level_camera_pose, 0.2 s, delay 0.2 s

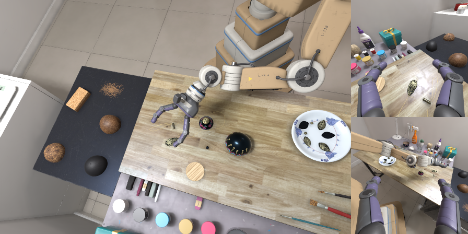R 38 479 612, 18 52 -84, -97 -2 -22, 126, tips 0 -74 146, 0 74 147. L -157 701 217, -68 36 -63, -66 5 75, 103, tips 0 60 146, 0 -60 147. Camera 839, -16 92 35, 99 17 0
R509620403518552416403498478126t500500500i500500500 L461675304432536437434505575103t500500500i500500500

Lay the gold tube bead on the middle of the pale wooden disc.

R509620403518552416402498478126 L466685311425552459455505589076t500489500i500519496
